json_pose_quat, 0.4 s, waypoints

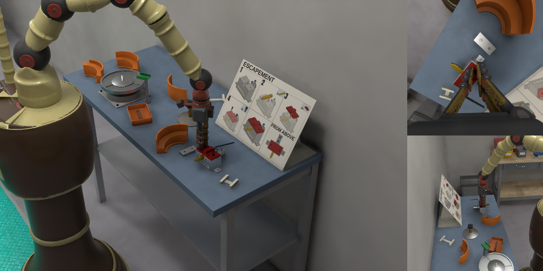R 534 -331 84, -1 0 -100, 67 74 0, 9. Base. Camera -356 -1879 1380, 41 71 -58, 86 -51 -1
{"arm": {"position": [0.534, -0.331, 0.084], "rotation": [0.004, -0.357, -0.934, 0.001], "gripper": 0.009}, "base": [0.000, 0.000, 0.000]}

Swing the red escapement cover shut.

{"arm": {"position": [0.538, -0.328, 0.083], "rotation": [0.009, -0.678, -0.735, 0.000], "gripper": 0.005}, "base": [0.000, 0.001, 0.000]}
